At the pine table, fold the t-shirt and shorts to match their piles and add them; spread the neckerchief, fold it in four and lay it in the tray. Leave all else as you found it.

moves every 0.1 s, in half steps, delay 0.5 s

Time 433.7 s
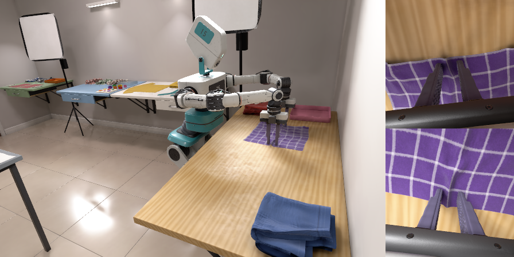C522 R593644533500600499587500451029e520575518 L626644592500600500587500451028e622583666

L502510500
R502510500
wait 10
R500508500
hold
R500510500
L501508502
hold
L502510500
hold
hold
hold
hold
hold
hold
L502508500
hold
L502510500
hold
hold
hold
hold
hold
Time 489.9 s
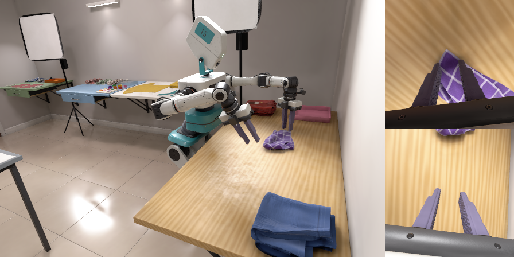C522 R555613482549587508575463446037e458577508 L625641567499600500543500410035e611583641

hold
L500500500
L500502500
L500504500
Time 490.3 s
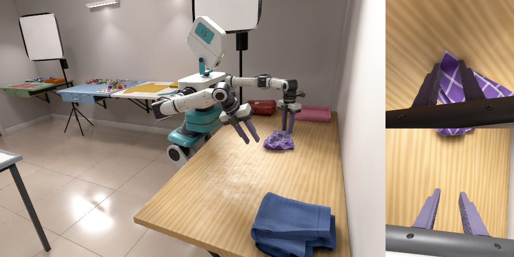C522 R555613482549587508575463446037e458577508 L625643567499600499543500410035e611584641

L500504500
L500504500
L500504500
L500506500
L500506500
L500506500500500500495
L500508500
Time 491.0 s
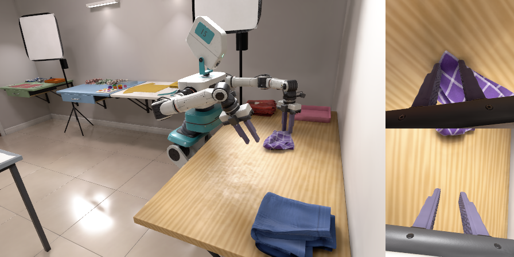C522 R555613482549587508575463446037e458577508 L625644567499600499543500410035e612585641

L500508500502500500495
hold
R502500499 L500508500500500500497
hold
hold
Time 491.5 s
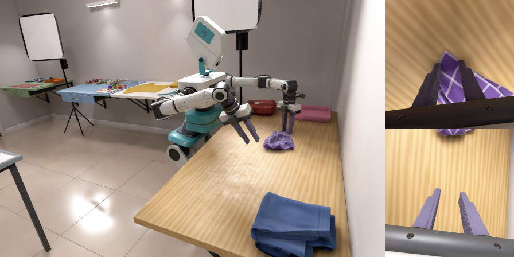C522 R555612482549587508575463446037e458577508 L625644567500600499543499410035e612585641

L500506500502500500496
L500506502502500500496
hold
R500500500 L500508502
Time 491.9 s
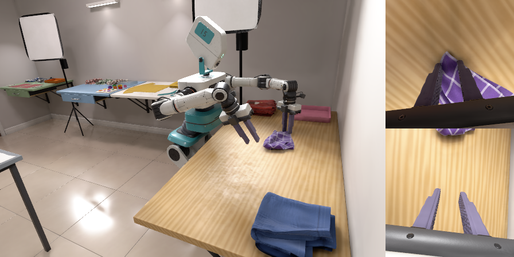C522 R555612482549587508575463446037e458577508 L625644567500600499543499410030e612585641

hold
L500508502500500500494
hold
hold
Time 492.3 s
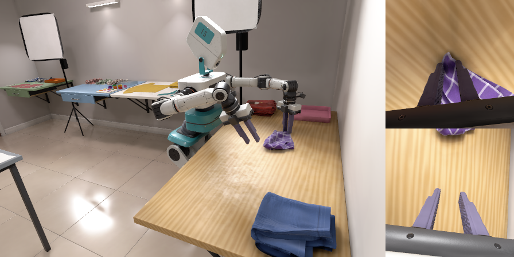C522 R555612482549587508575463446037e458577508 L625644567500600499543500410023e611585641

hold
L502508500502500500494
hold
L500506502
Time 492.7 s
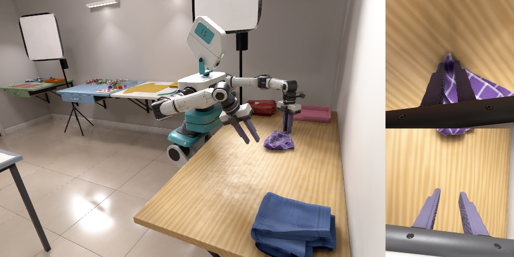C522 R555612482549587508575463446037e458577508 L625644567500600499543499410018e612585641

hold
L500508502502500500496
hold
L500506500
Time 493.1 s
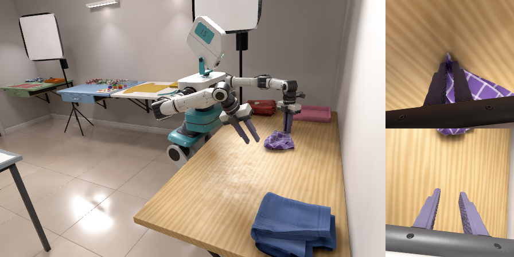C522 R555612482549587508575463446037e458577508 L625644567500600499543499410012e612585641

hold
L500506502500500500495
hold
L500508500
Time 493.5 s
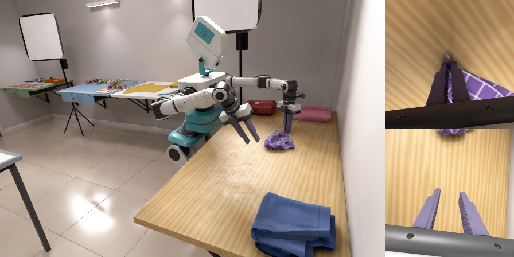C522 R555612482549587508575463446037e458577508 L625644567500600499543500410007e611585641

hold
hold
hold
hold
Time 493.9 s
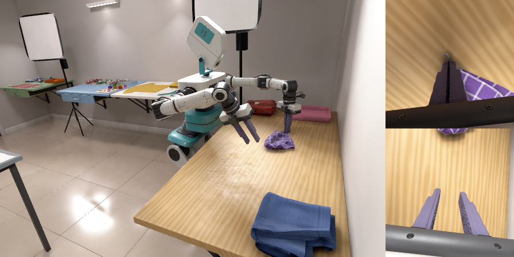C522 R555612482549587508575463446037e458577508 L625644567500600499543499410002e612585641

hold
hold
L500506500
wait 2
L500488500499500498500
L499468498497500497500
L499446496495500495500
L497432495492500492500
L496426493490498491500
L494426490488498491500
